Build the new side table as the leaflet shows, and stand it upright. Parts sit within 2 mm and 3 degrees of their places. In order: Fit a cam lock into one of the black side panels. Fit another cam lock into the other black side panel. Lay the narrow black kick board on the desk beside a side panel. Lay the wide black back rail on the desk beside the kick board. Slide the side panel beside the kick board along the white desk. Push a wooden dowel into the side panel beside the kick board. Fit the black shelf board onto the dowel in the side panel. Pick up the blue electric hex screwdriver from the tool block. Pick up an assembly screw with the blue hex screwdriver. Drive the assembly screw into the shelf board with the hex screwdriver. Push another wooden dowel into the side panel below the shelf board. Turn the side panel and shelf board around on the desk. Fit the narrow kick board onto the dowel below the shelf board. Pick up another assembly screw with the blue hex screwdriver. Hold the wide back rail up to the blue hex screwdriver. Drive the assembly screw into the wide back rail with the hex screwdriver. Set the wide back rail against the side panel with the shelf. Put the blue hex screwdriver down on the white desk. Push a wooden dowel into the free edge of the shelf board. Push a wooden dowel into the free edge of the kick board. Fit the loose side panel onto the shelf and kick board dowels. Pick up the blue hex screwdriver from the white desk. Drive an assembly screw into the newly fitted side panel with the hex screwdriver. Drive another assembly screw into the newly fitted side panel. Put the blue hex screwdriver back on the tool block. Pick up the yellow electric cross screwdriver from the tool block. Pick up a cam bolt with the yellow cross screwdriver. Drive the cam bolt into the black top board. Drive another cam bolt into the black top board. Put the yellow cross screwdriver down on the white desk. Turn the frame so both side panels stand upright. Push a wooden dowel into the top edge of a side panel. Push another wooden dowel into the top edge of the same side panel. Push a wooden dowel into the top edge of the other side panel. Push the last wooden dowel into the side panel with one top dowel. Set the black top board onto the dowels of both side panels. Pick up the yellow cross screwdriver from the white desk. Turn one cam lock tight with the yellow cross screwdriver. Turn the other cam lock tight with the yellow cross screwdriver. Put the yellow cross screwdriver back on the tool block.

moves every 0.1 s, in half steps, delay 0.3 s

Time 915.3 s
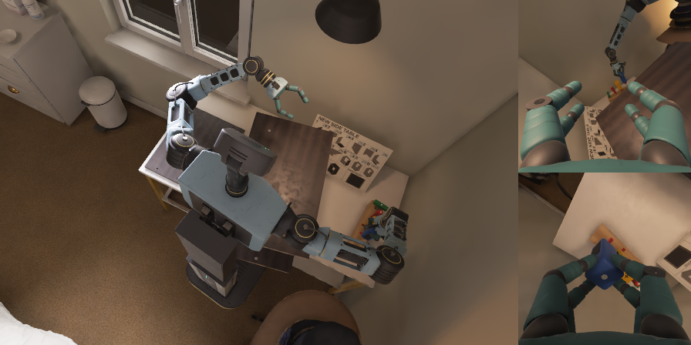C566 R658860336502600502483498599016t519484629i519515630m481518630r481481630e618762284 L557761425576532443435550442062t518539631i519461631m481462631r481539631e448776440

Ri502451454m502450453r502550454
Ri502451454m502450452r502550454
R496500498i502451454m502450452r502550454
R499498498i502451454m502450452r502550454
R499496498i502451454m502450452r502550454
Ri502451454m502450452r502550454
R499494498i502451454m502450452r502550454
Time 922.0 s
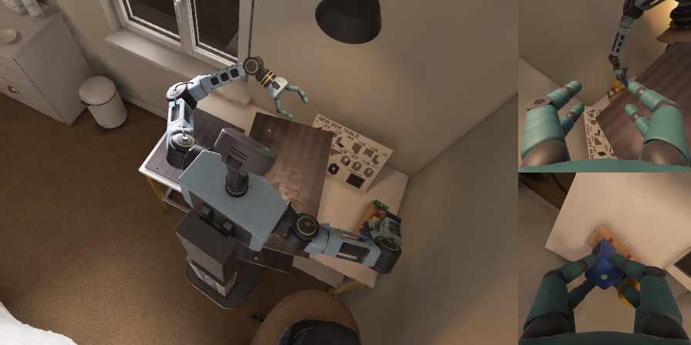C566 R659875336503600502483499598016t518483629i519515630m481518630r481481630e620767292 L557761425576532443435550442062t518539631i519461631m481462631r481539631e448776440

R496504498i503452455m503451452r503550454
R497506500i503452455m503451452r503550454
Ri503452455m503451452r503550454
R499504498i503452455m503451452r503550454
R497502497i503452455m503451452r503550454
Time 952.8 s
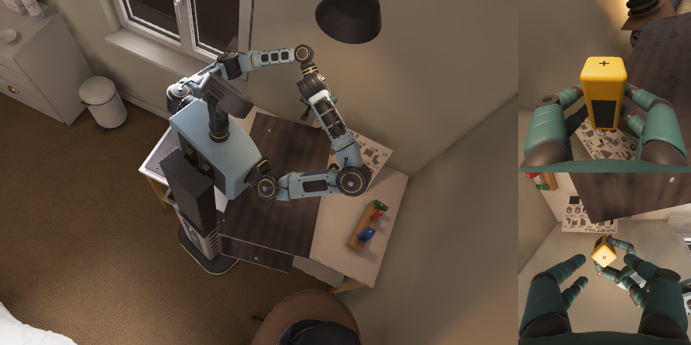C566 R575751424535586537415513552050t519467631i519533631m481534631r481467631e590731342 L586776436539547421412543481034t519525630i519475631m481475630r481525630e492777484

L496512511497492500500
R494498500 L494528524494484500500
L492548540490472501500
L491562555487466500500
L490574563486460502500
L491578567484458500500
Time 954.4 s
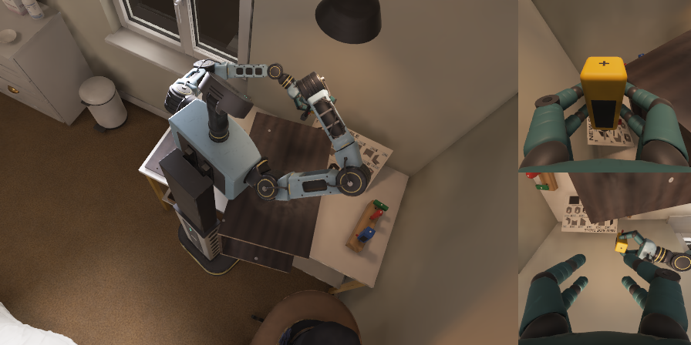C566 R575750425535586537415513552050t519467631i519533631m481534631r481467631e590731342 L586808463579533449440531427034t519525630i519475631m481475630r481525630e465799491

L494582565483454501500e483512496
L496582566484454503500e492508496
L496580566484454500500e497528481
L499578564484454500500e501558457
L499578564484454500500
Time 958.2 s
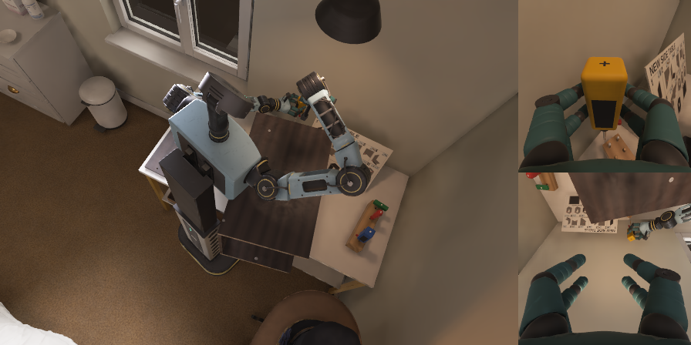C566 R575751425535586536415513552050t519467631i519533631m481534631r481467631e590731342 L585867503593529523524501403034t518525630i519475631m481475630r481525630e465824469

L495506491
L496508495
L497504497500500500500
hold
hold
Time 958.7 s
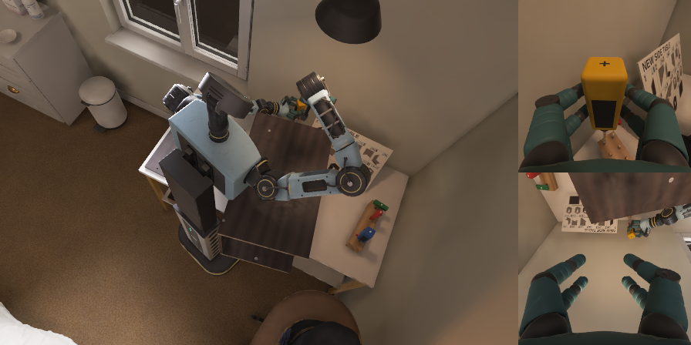C566 R575750424535586537415513552050t519467631i519533631m481534631r481467631e590731342 L584869500593528523524500403034t518525630i519475631m481475630r481525630e464825466

hold
hold
L496498498
L496500498
hold
hold
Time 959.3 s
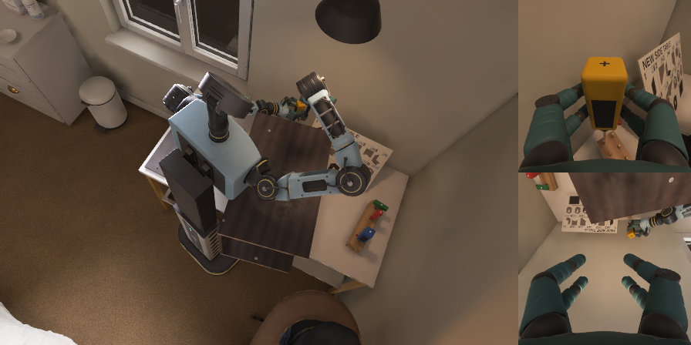C566 R575751425536586537415513552050t519467631i519533631m481534631r481467631e590731342 L584869499593528523524500403034t518525630i519475631m481475630r481525630e464825467

L499498498
hold
L497500497
hold
hold
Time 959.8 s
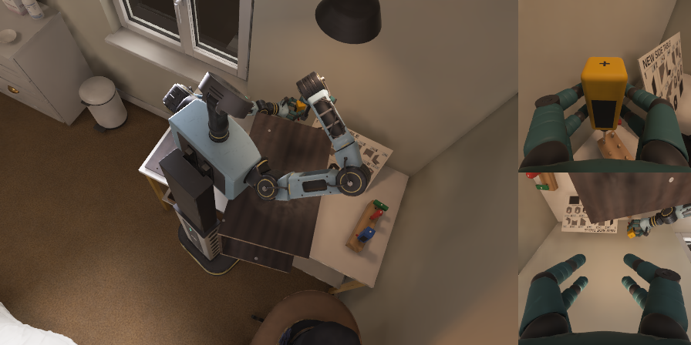C566 R575751425535586536415513552050t519467631i519533631m481534631r481467631e590731342 L584870499593528523524500403034t518525630i519475631m481475630r481525630e464825467

L496500498m500553456
hold
hold
hold
L499492498
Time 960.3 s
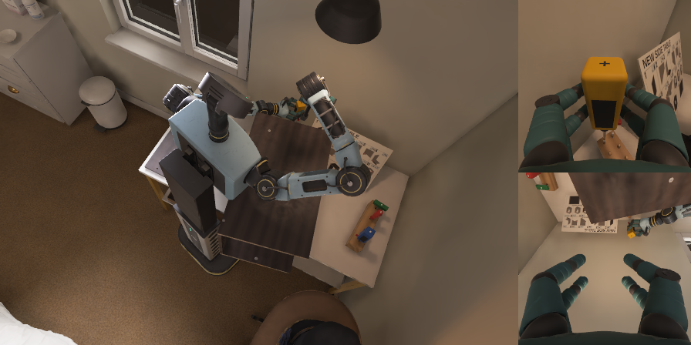C566 R575750424536586537415513552050t519467631i519533631m481534631r481467631e590731342 L584870499593528523524500403034t518525630i519475631m481475630r481525630e465825467

L499484498
L499474498
L499468498
L497464497
L497460497
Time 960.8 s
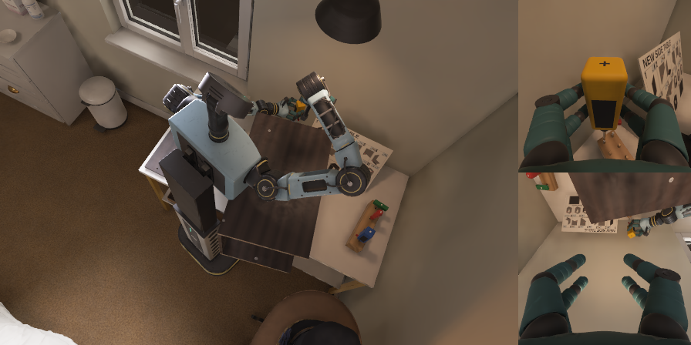C566 R575751425535586536415513552050t519467631i519533631m481534631r481467631e590731342 L584870499593528523524500403034t518525630i519475631m481475630r481525630e464825467

L499452498
L497448500
L497446500
L497450500
L497462500
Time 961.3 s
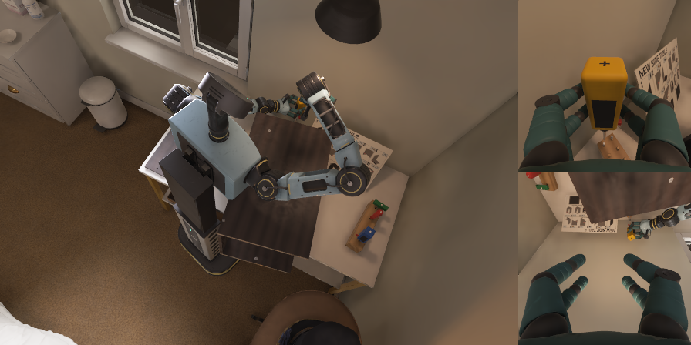C566 R575750424535586537415513552050t519467631i519533631m481534631r481467631e590731342 L584863499593528523524500403034t518525630i519475631m481475630r481525630e462827464

hold
hold
hold
hold
hold
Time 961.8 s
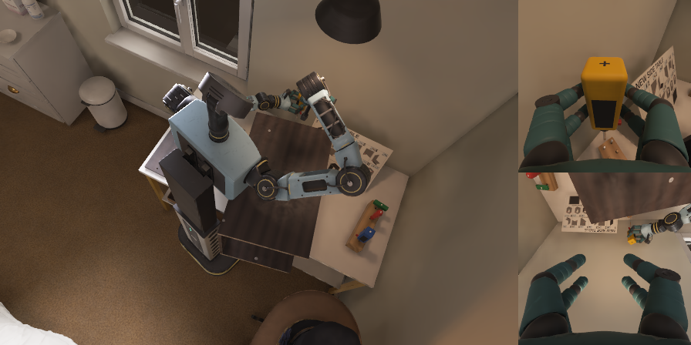C566 R575751425535586536415513552050t519467631i519533631m481534631r481467631e590731342 L584855500593528523524500403034t518525630i519475631m481475630r481525630e461829462

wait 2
Lt501462482
hold
L497506497
L499522493
L499538490
L501548489
L498552488
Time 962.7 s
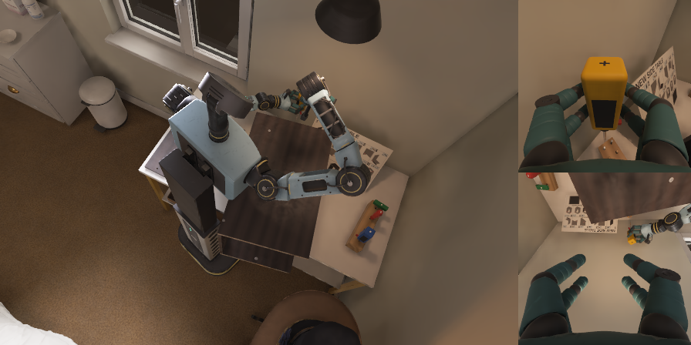C566 R575751425536586536415513552050t519467631i519533631m481534631r481467631e590731342 L584855500593528523524500403034t519525630i519475631m481475630r481525630e461829462

L498552491
L496542493
L498526494
hold
L497500497
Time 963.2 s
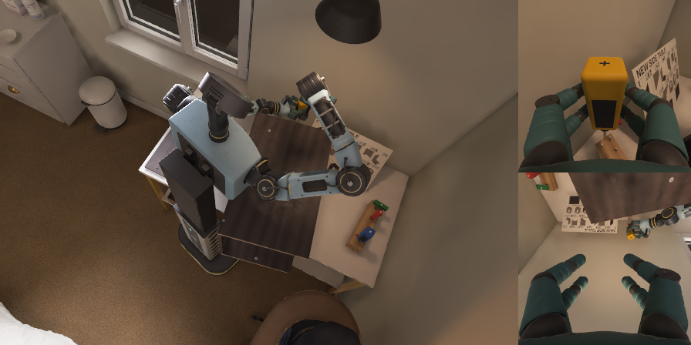C566 R575751425536586536415513552050t519467631i519533631m481534631r481467631e590731342 L585865498593527523524500403034t519525630i519475631m481475630r481525630e463828463

hold
hold
hold
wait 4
L493496504
L489498509
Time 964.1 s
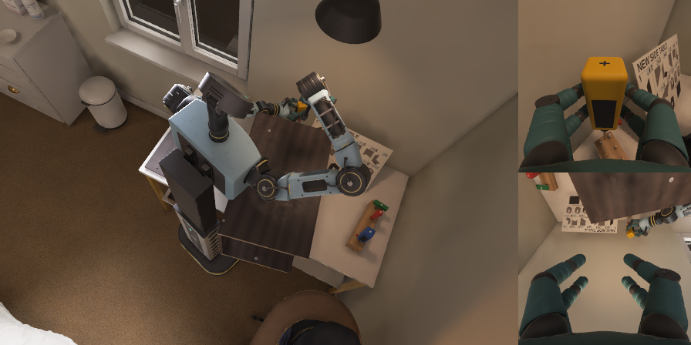C566 R575751425535586536415513552050t519467631i519533631m481534631r481467631e590731342 L585868497593528523524500403034t519525630i519475631m481475630r481525630e464827464

L489500512503500500500
L492502509
L494502505
L496502501
hold
hold
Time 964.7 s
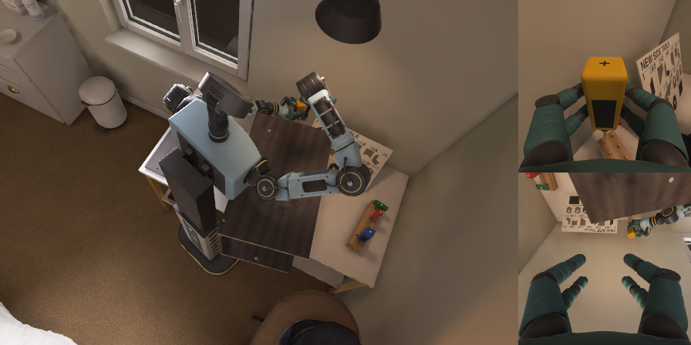C566 R575751425536586536415513552050t519467631i519533631m481534631r481467631e590731342 L584869499593528523524501403034t519525630i519475631m481475630r481525630e463826465

hold
L499498498
L499500498
hold
L496500498
hold
L496500498
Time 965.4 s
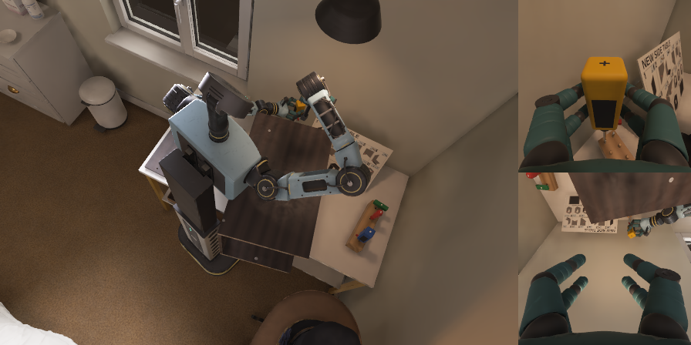C566 R575751425536586537415513552050t519467631i519533631m481534631r481467631e590731342 L584869499593528523524501403034t519525630i519475631m481475630r481525630e464826466

hold
L497500497
L497500497
hold
L497500500
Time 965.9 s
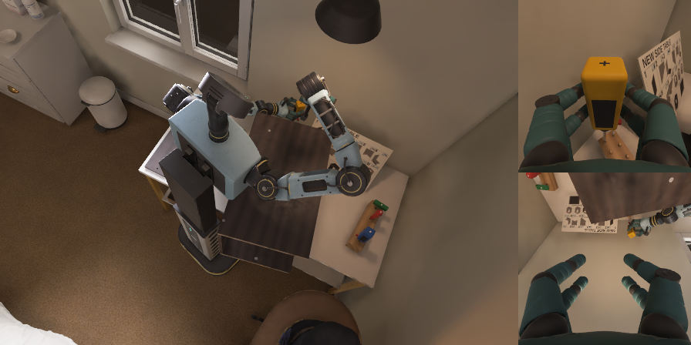C566 R575751425536586536415513552050t519467631i519533631m481534631r481467631e590731342 L583870499593528523524501403034t519525630i519475631m481475630r481525630e464826466

L497502500
hold
hold
hold
L499502498
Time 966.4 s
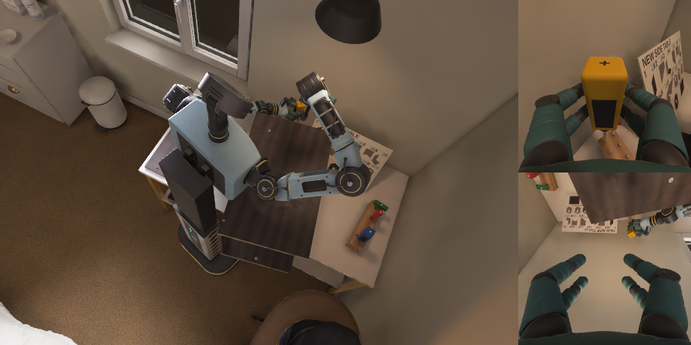C566 R575750424536586537415513552050t519467631i519533631m481534631r481467631e590731342 L583870499593527523524501403034t519525630i519475631m481475630r481525630e464825466

hold
hold
hold
hold
L499502498499500498500
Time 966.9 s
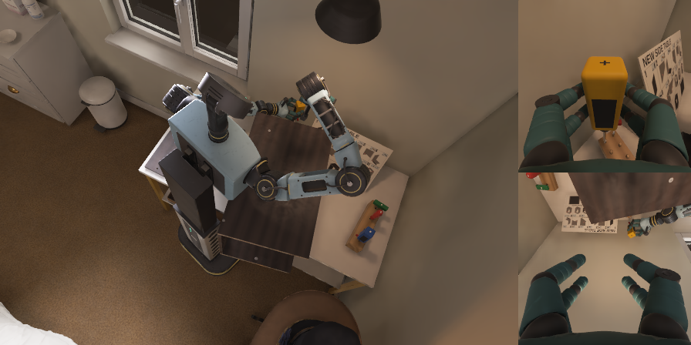C566 R575750424536586537415513552050t519467631i519533631m481534631r481467631e590731343 L583870499593528523524501403034t519525630i519475631m481475630r481525630e464825466

L499496498
hold
hold
L496498498
L496502498
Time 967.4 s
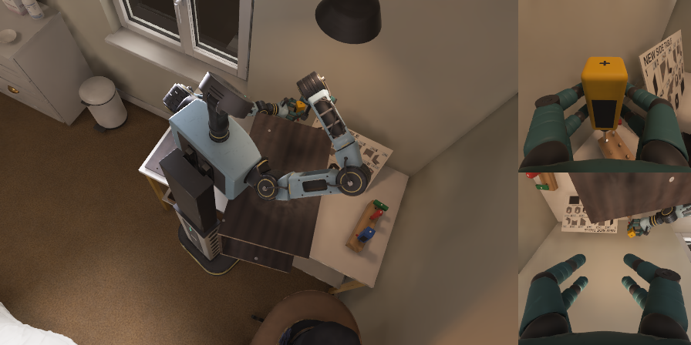C566 R575751425535586536415513552050t519467631i519533631m481534631r481467631e590731342 L584871499593528523524501403034t519525630i519475631m481475630r481526630e464825467

L499504498
hold
L499500498
L496500498
L496502498
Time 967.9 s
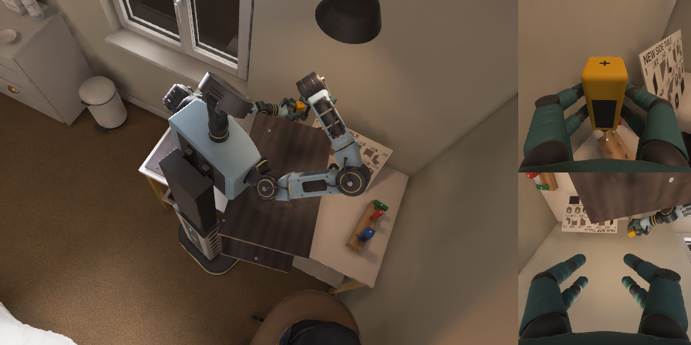C566 R575751425535586536415513552050t519467631i519533631m481534631r481467631e590731342 L583872499593528523524501403034t519525630i519475631m481475630r481526630e465825467

L496502498
hold
hold
hold
L497488497
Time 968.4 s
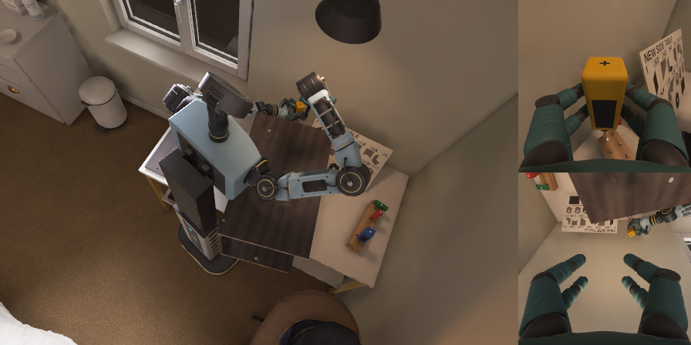C566 R575750425536586537415513552050t519467631i519533631m481534631r481467631e590731342 L583873499593528523524501403034t519525630i519475631m481475630r481526630e465825467

L497478497
L497472497
L497468497
L497460497
L497452497
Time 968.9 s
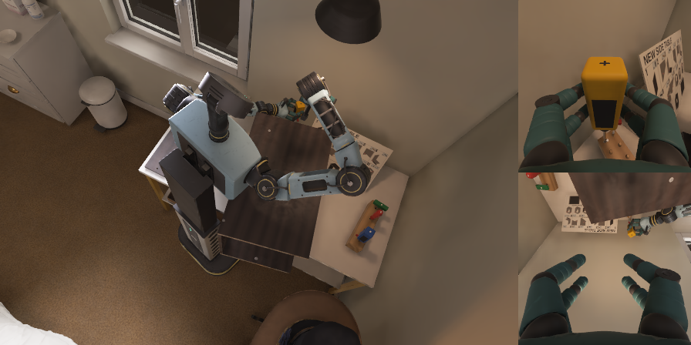C566 R575751425535586536415513552050t519467631i519533631m481534631r481467631e590731342 L583871499593528523524501403034t519525630i519475631m481475630r481526630e465825467

L499444498
L499440498
L499438498
L499442498
L496458498
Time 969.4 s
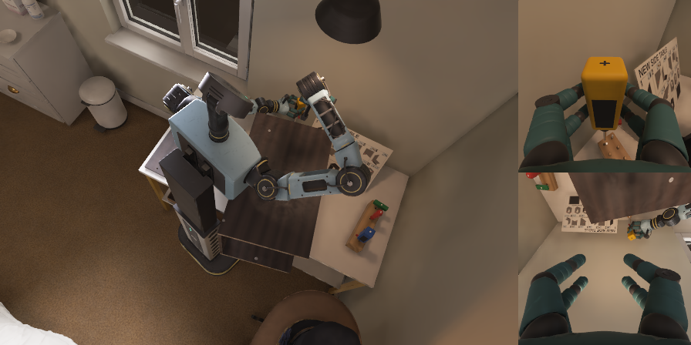C566 R575751425535586536415513552050t519467631i519533631m481534631r481467631e590731342 L584864499593528523524501403034t519525630i519475631m481475630r481526630e462828464

hold
hold
hold
hold
hold
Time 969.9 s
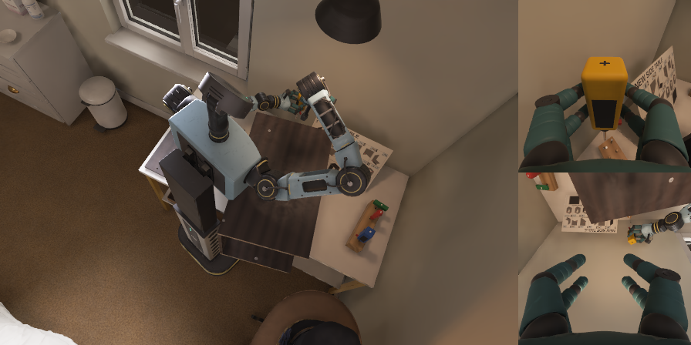C566 R575751424535586537415513552050t519467631i519533631m481534631r481467631e590731342 L583854499593528523524501403034t519525630i519475631m481475630r481526630e460830460

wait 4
L506512495
L515526490
L522538486
L525540487
L521540488497500500500
L514538491
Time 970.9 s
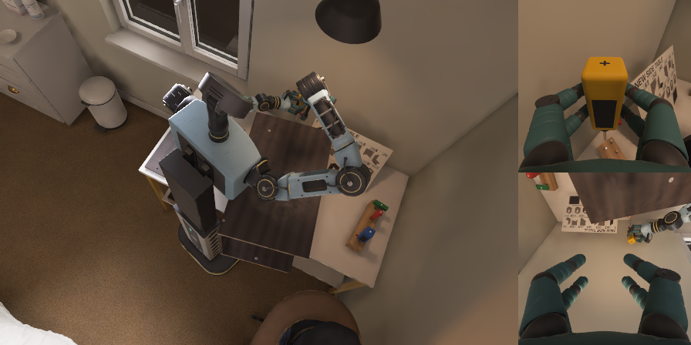C566 R575750425536586536415513552050t519467631i519533631m481534631r481467631e590731342 L585856499593528523524501403034t519525630i519475631m481475630r481526630e462829460

L505536493
L500532497
L496522498
L494512500i500554455m500553456r500447457
hold
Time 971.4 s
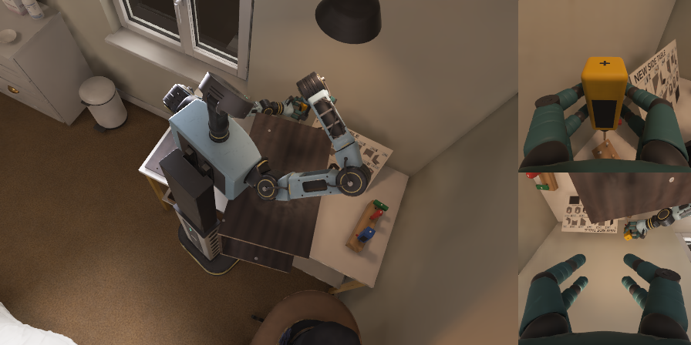C566 R575751425536586536415513552050t519467631i519533631m481534631r481467631e590731342 L589865497593527523524500403034t519525630i519475631m481475630r481526630e467827462

hold
hold
hold
hold
hold
hold
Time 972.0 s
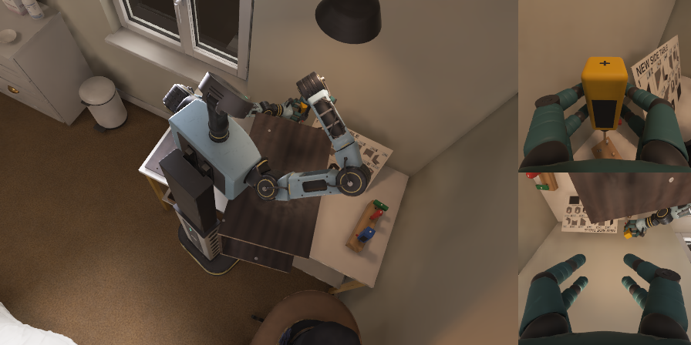C566 R575751425535586536415513552050t519467631i519533631m481534631r481467631e590731342 L589868497593528523524500403034t519526630i519475631m481475630r481526630e468826464

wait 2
L498496494502500499500
L501498489
L501498486503500500500
L501500486
L499500490
L498502494
L496502498
L497502500
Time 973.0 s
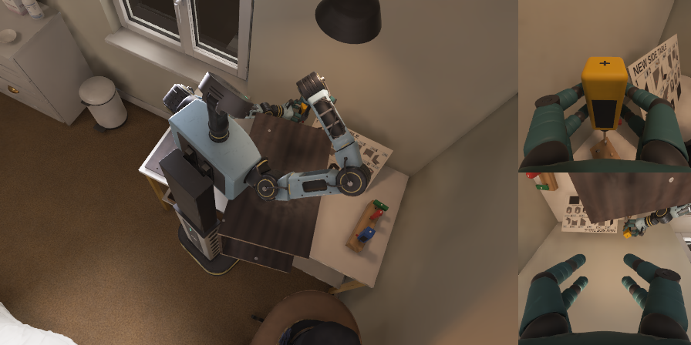C566 R575751425535586536415513552050t519467631i519533631m481534631r481467631e590731342 L590868495593528523524501403034t519526630i519475631m481475630r481526630e469826462

L497502500
L497502500
L496500498
L496500498
L496500498
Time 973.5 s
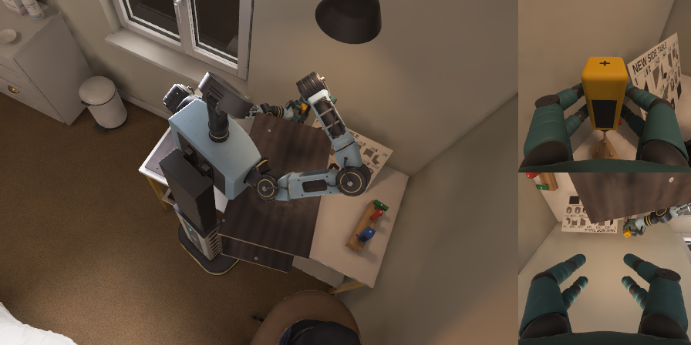C566 R575751425535586536415513552050t519467631i519533631m481534631r481467631e590731342 L590870495593528523524501403034t519526630i519475631m481475630r481526630e469826462

L497502497
hold
L497502497
L497504500
hold
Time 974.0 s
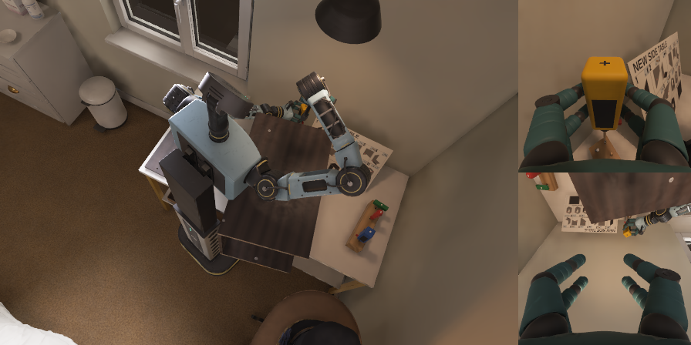C566 R575750424536586537415513552050t519467631i519533631m481534631r481467631e590731342 L590870495593527523524501403034t519526630i519475631m481475630r481526630e470826462

hold
L497498500
hold
L497498497
hold
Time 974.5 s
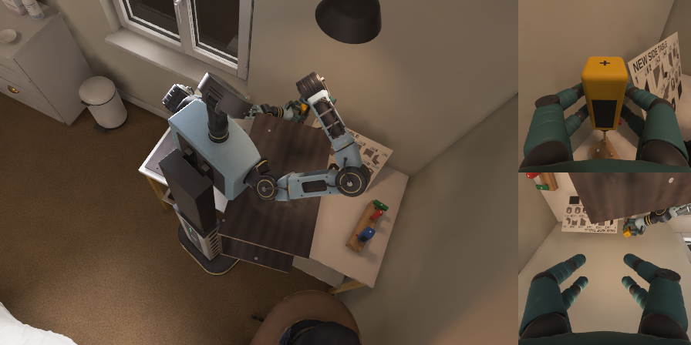C566 R575750424536586537415513552050t519467631i519533631m481534631r481467631e590731342 L590870495593527523524501403034t519526630i519475631m481475630r481526630e470825463

hold
hold
L496496498
L497498500
hold
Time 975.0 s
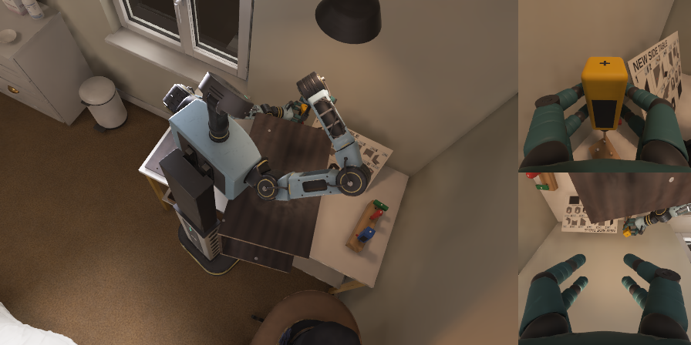C566 R575751425535586537415513552050t519467631i519533631m481534631r481467631e590731342 L590871495593528523524501403034t519526630i519475631m481475630r481526630e470826462

hold
L496498498
hold
hold
hold
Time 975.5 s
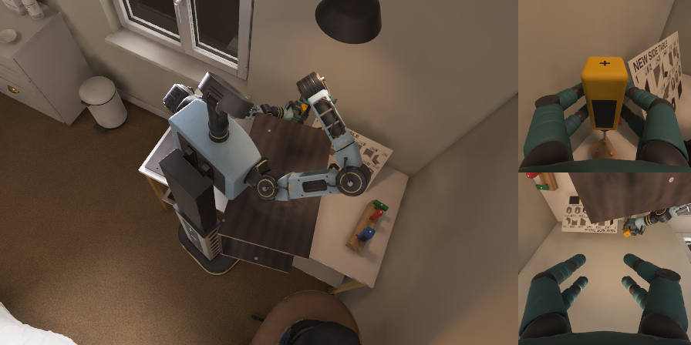C566 R575751425535586537415513552050t519467631i519533631m481534631r481467631e590731342 L590871495593528523524501403034t519526630i519475631m481475630r481526630e470826462

hold
L499490498
L499482498
L497472497
L496468498
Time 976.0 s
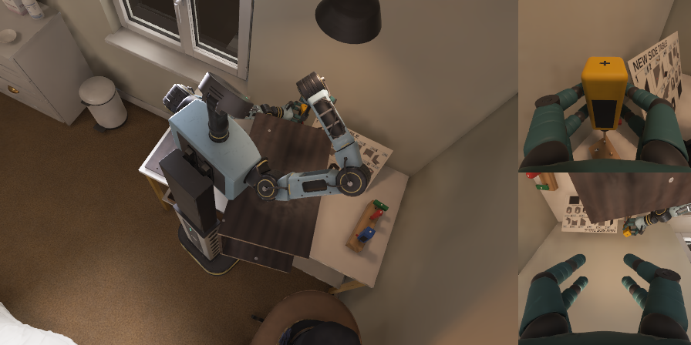C566 R575751424535586537415513552050t519467631i519533631m481534631r481467631e590731342 L590871495593528523524501403034t519526630i519475631m481475630r481526630e470826462

L496464498
L497458500
L497452497
L499446498499500498500
L497444497
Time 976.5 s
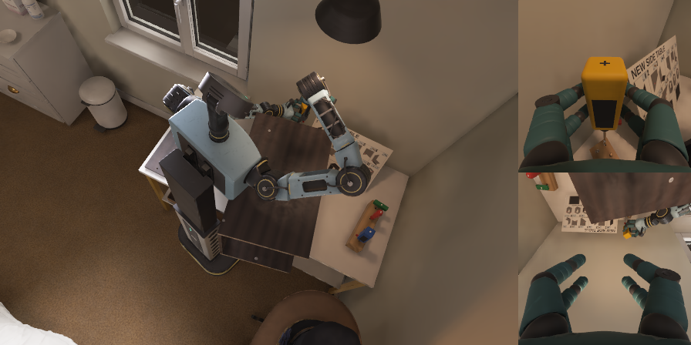C566 R575751424535586537415513552050t519467631i519533631m481534631r481467631e590731342 L590866495593528523524501403034t519526630i519475631m481475630r481526630e468827460

L497448500
L497462500
L497478500
hold
hold
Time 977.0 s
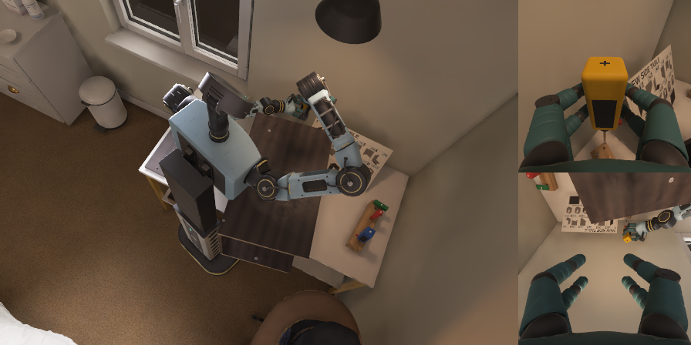C566 R575751424535586536415513552050t519467631i519533631m481534631r481467631e590731342 L590856494593528523523500403034t519526630i519475631m481475630r481526630e467830456

hold
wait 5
B498503501
B492511506
B482524514
B473536520
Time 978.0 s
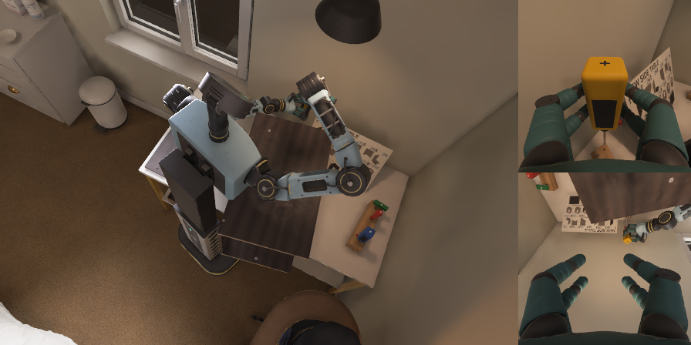C566 R575751424535586537415513552050t519467631i519533631m481534631r481467631e590731342 L590854495593528523524500403034t519526630i519475631m481475630r481526630e467830455

B467543524
B465545525
B468541524
B475533519
B485521512
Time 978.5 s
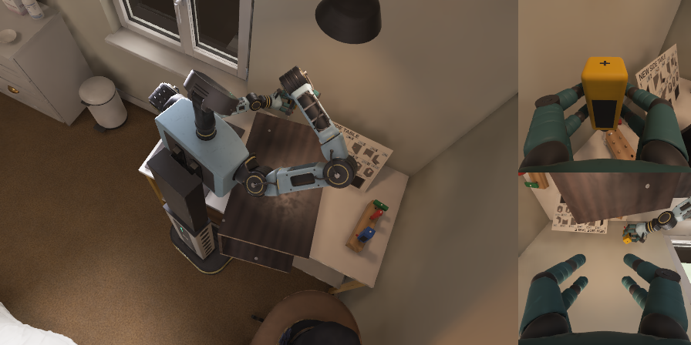C566 R557751431533586538413513547050t519467631i519533631m481534631r481467631e575731351 L568855502592528527529500404034t519526630i519475631m481475630r481526630e446830456

hold
hold
hold
Li501554455m501553455r501447456
hold
